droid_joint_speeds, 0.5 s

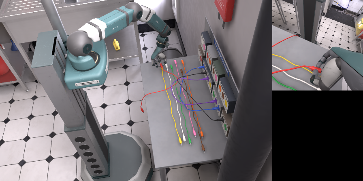R joints -42 89 56 59 -125, 443 291 63, 31 -38 -87, -94 4 -35, 2, tips 19 33 107, 18 56 108, 7 45 64. Torso joints 900. Camera 326 -975 1359, -4 64 -76, 99 -9 -13

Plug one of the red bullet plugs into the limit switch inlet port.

[-0.34, 0.27, -0.46, 0.36, -0.17, 0.99, 0.000, 0.005, -0.002, 0.001, -0.005, -0.003, 0.000, 0.000, 0.000, 0.000]
